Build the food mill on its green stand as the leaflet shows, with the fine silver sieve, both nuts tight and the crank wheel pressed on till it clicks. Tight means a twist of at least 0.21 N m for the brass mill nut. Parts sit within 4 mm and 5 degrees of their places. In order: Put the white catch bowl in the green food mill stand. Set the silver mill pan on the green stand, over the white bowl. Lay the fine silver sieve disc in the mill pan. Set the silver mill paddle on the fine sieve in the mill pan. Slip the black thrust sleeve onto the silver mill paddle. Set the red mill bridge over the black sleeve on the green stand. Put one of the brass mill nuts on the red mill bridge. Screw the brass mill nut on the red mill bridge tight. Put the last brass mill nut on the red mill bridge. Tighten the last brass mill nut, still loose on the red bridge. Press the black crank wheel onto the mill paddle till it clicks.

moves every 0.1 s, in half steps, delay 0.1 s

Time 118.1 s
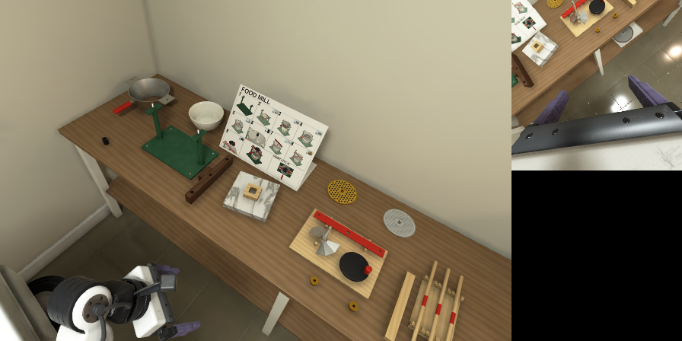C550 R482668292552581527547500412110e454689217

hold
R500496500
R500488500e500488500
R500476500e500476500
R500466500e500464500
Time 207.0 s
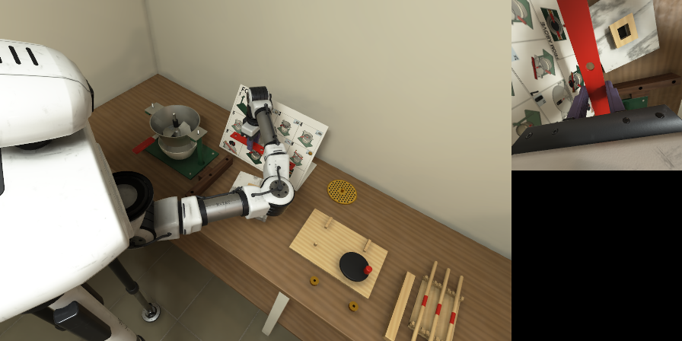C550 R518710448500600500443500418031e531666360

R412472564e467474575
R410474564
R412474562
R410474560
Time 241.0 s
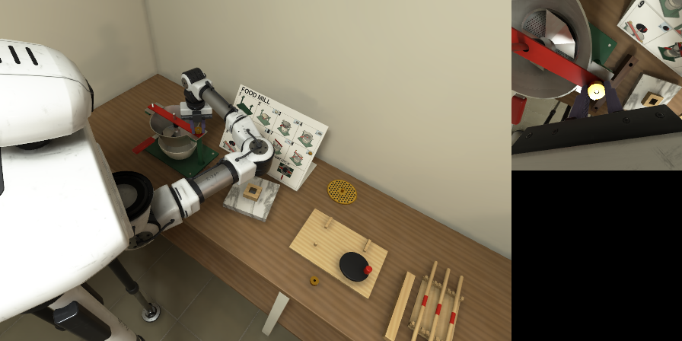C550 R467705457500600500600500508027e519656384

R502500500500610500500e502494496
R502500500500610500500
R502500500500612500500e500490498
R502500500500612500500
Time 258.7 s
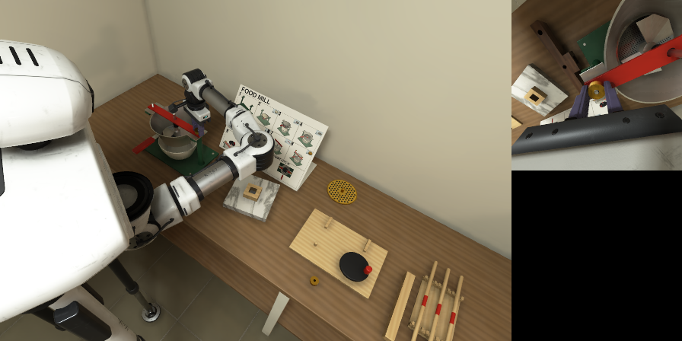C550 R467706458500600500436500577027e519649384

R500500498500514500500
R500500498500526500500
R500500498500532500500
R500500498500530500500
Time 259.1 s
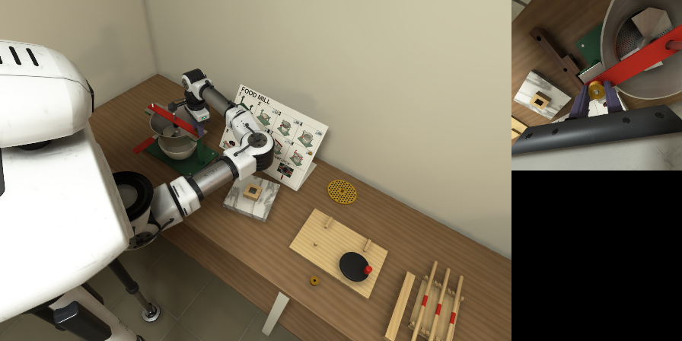C550 R467706458500600500447500585027e519649384

R500500498500520500500
hold
hold
R500500498498502500519
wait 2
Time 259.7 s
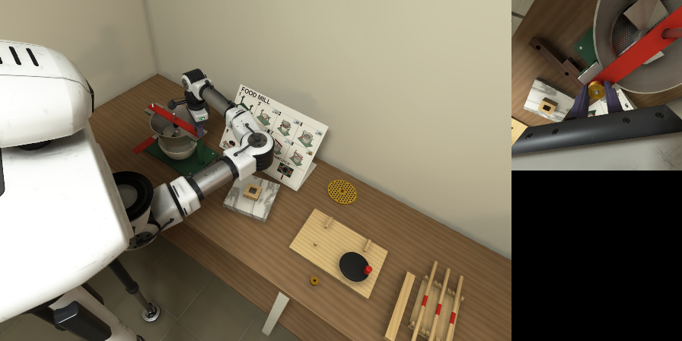C550 R467706458500600500455500589027e519649384

hold
hold
R500500500500500500500
hold
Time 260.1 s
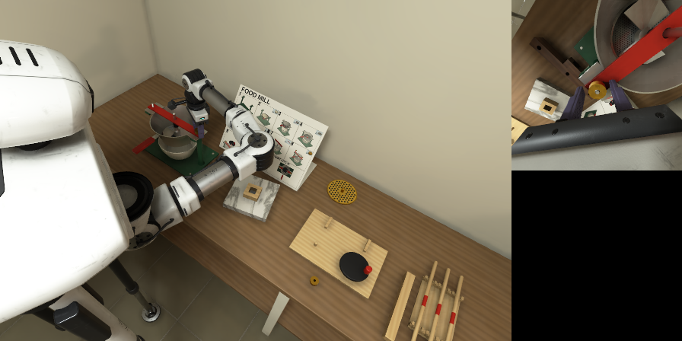C550 R467706458500600500455500589046e519649384

hold
R500476500
R502452496500498498500e498470496
R524438482503490492500e508456477
R549442466503484486500e520456456
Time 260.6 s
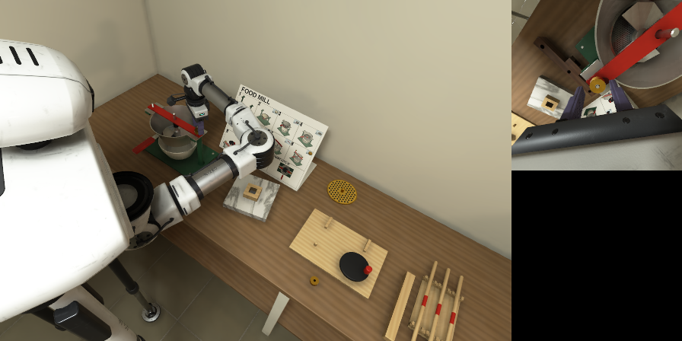C550 R468700457501600500454500589046e519647383

R573458450504478480500e530462436
R585474443506474474500e533468425
R590482440506472472500e534472417
R590482440504472472500e530476414
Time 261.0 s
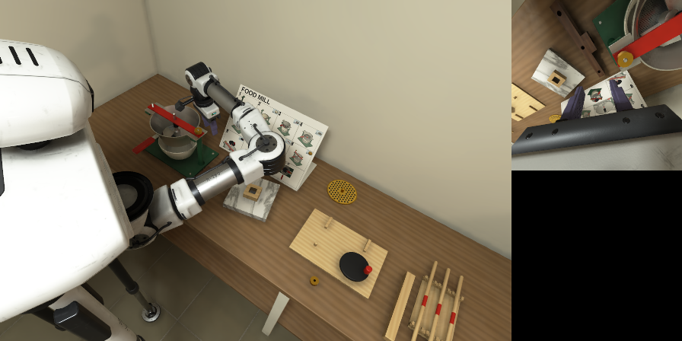C550 R485692445518598507438506579046e526637367

R590482442504472472500e526476408
R588484442504472474500e523480402
R588484440504472474500e519484395
R588484438504472474500e514488389
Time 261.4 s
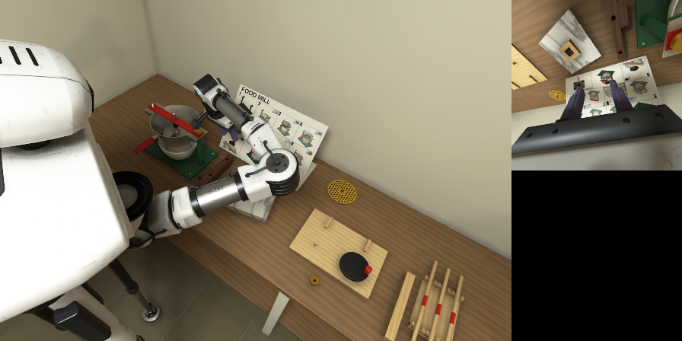C550 R504688433533593516426516565046e531633347

R588488436504472474500e511496378
R588494434504470478500e503506374
R585500429502470482500e496514371
R581506425499468484500e488526364
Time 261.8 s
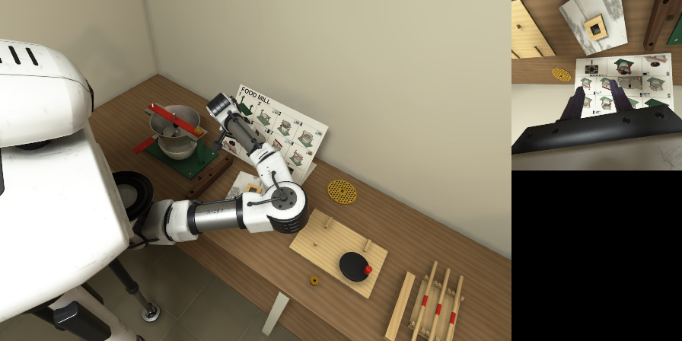C550 R520687422542587525418525551046e532633328

R577514423497468488500e478530367
R573522420495468490500e469536373
R569528420493468493500e460534382
R565532420490468497500
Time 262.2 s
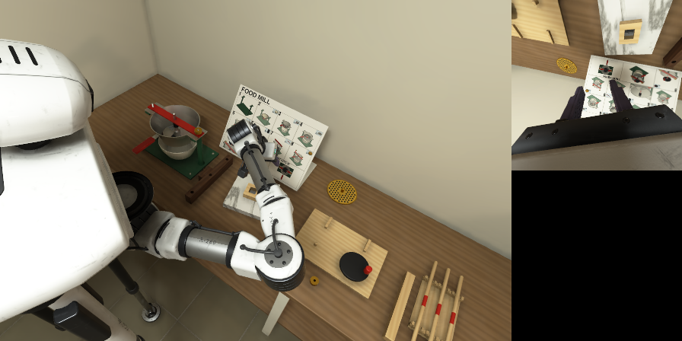C550 R535690406543584533411533531046e528639301

R564538417488470499500
R558542415488470501500e451532415
R554546414486468503500e452526427
R552550414484468505500e457524440
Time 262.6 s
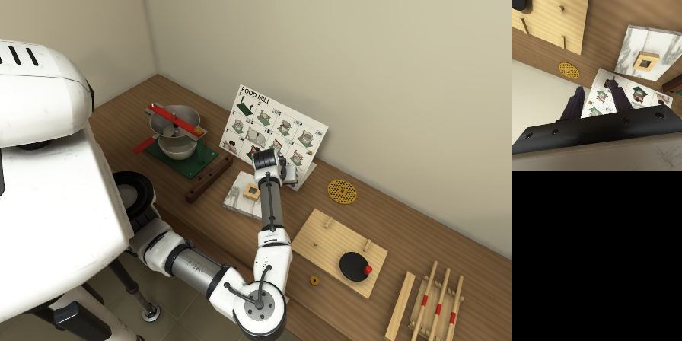C550 R549699386534587535406535504046e517648276

R548554414481470506500e466522457
R546556414481472506500e469518463
R544558414479472508500e476514472
R542560413479472510500e484516480
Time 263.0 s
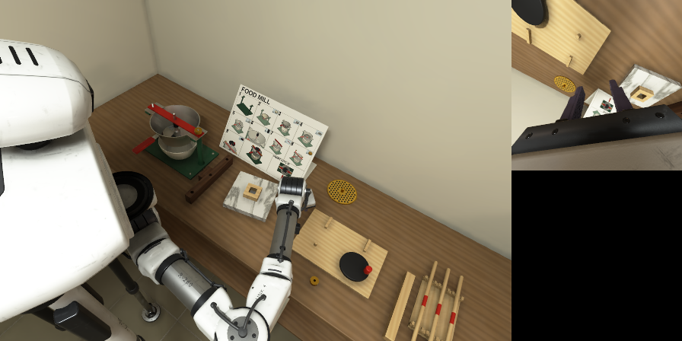C550 R558709371524592530406530483046e511651270

R540562413477472510500e491514489
R538564411477472510500e495512493
R536564413477472512500e502508502
R536564413475474512500
